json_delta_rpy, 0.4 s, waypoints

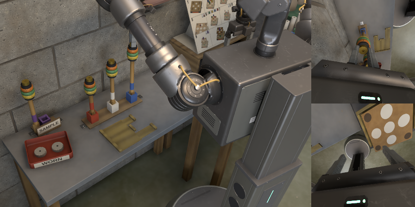R 358 -199 1046, 0 0 -100, 0 -100 0, 110. L 552 205 1056, 0 1 -100, -97 24 0, 24. Base. Camera -554 767 1850, 62 -39 -68, -49 -87 6

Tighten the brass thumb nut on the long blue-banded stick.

{"right": {"position": {"x": -0.2, "y": 0.2, "z": -0.6}}, "left": {"position": {"x": -0.7, "y": -0.6, "z": 0.2}, "rotation": {"roll": 0.0, "pitch": 0.0, "yaw": 0.1}, "grip": 0.55}, "base": {"forward": -0.2, "left": 0.0, "turn_left": 0.0}}
